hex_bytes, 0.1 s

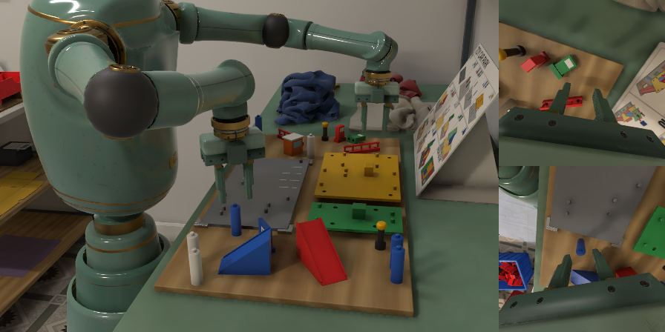R -45 439 929, 1 100 0, 96 -1 27, 40. L 316 477 1392, -3 100 -5, 99 2 -14, 42. Base. Camera 1338, -2 38 92, 100 4 0

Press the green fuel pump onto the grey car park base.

800800800800800800A3F8367D27F28217B09249D5800800800
